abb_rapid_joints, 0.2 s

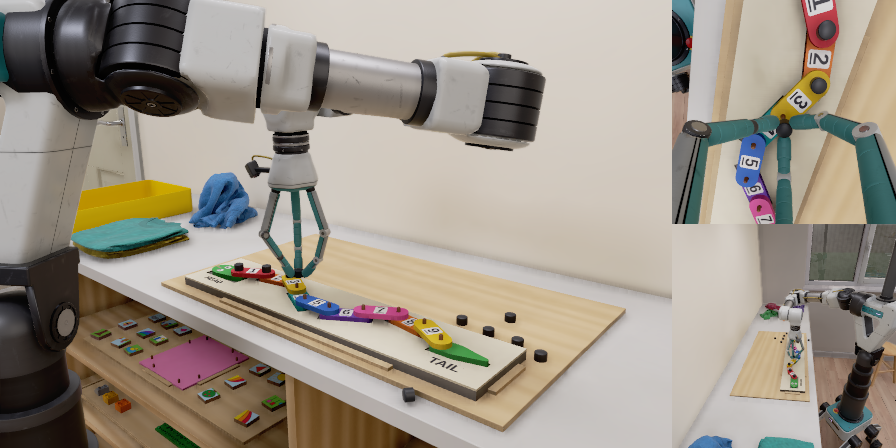R joints 62 72 -66 126 -101 92 -79, 361 -261 73, 0 -1 -100, 67 -75 1, 14, tips 0 -12 199, 11 7 199, -13 7 199. Torso joints 339. Base. Camera -555 -499 409, 95 18 -26, 18 -98 -2
MoveAbsJ [62.0,71.6,-65.6,126.3,-101.0,91.9,-79.1], vmax, fine, tool0;
g_MoveTo 13.7;
Set_thumb [0.0,-12.3,199.3];
Set_index [10.8,6.9,199.3];
Set_middle [-12.7,7.5,199.5];
Set_torso [339.5];
Set_base [0.0,0.0,0.0];

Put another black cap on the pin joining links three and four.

MoveAbsJ [61.8,71.6,-65.6,126.4,-100.8,91.5,-79.1], vmax, fine, tool0;
g_MoveTo 0.0;
Set_thumb [0.0,-7.2,197.9];
Set_index [4.8,3.8,198.3];
Set_middle [-6.7,3.7,197.5];
Set_base [-0.1,0.0,0.0];
